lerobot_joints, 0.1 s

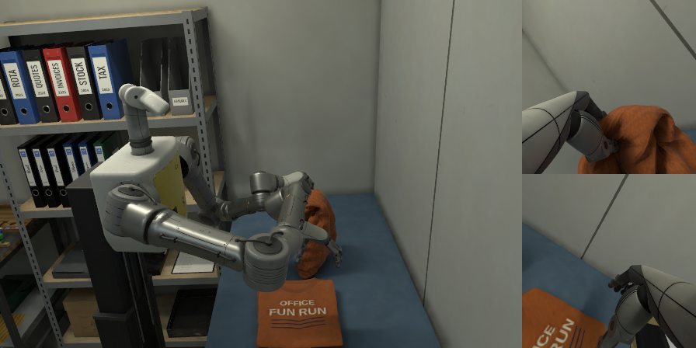R joints 73 32 -69 107 -137 91 -94, 562 18 279, 0 0 -100, 100 0 0, 104, tips 9 -10 133, 25 112 135, 7 113 135, -11 113 131. L joints 1 29 -18 133 -34 -86 58, 528 394 321, 47 33 -81, -65 -49 -58, 5, tips 15 -32 135, 25 -53 135, 8 -54 137, -12 -52 132. Torso joints 862. Base. Camera 606 -1126 1077, -16 90 -40, 99 14 -7
{"right_j1.pos": 73.4, "right_j2.pos": 32.2, "right_j3.pos": -69.0, "right_j4.pos": 107.3, "right_j5.pos": -137.4, "right_j6.pos": 90.9, "right_j7.pos": -93.9, "right_grip.pos": 100, "right_thumb_x.pos": 8.8, "right_thumb_y.pos": -9.9, "right_thumb_z.pos": 133.1, "right_index_x.pos": 24.9, "right_index_y.pos": 112.2, "right_index_z.pos": 134.9, "right_middle_x.pos": 6.5, "right_middle_y.pos": 112.7, "right_middle_z.pos": 135.3, "right_ring_x.pos": -11.4, "right_ring_y.pos": 113.1, "right_ring_z.pos": 131.4, "left_j1.pos": 1.4, "left_j2.pos": 29.3, "left_j3.pos": -18.1, "left_j4.pos": 132.9, "left_j5.pos": -34.2, "left_j6.pos": -85.9, "left_j7.pos": 57.8, "left_grip.pos": 5, "left_thumb_x.pos": 15.4, "left_thumb_y.pos": -32.2, "left_thumb_z.pos": 135.1, "left_index_x.pos": 24.9, "left_index_y.pos": -53.2, "left_index_z.pos": 135.4, "left_middle_x.pos": 7.8, "left_middle_y.pos": -53.9, "left_middle_z.pos": 136.6, "left_ring_x.pos": -11.6, "left_ring_y.pos": -52.3, "left_ring_z.pos": 132.2, "t1.pos": 861.9, "forward.pos": 0.0, "left.pos": 0.0, "turn_left.pos": 0.0}

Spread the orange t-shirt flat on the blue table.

{"right_j1.pos": 73.4, "right_j2.pos": 32.3, "right_j3.pos": -69.0, "right_j4.pos": 107.3, "right_j5.pos": -137.4, "right_j6.pos": 90.9, "right_j7.pos": -93.9, "right_grip.pos": 100, "right_thumb_x.pos": 8.8, "right_thumb_y.pos": -9.9, "right_thumb_z.pos": 133.1, "right_index_x.pos": 24.9, "right_index_y.pos": 112.2, "right_index_z.pos": 134.9, "right_middle_x.pos": 6.5, "right_middle_y.pos": 112.7, "right_middle_z.pos": 135.4, "right_ring_x.pos": -11.4, "right_ring_y.pos": 113.0, "right_ring_z.pos": 131.4, "left_j1.pos": 2.5, "left_j2.pos": 32.3, "left_j3.pos": -17.1, "left_j4.pos": 133.0, "left_j5.pos": -34.1, "left_j6.pos": -79.9, "left_j7.pos": 57.4, "left_grip.pos": 0, "left_thumb_x.pos": 21.4, "left_thumb_y.pos": -78.7, "left_thumb_z.pos": 113.1, "left_index_x.pos": 18.5, "left_index_y.pos": -29.7, "left_index_z.pos": 123.5, "left_middle_x.pos": 5.7, "left_middle_y.pos": -39.6, "left_middle_z.pos": 128.4, "left_ring_x.pos": -11.1, "left_ring_y.pos": -45.4, "left_ring_z.pos": 128.8, "t1.pos": 861.9, "forward.pos": 0.0, "left.pos": 0.0, "turn_left.pos": 0.0}
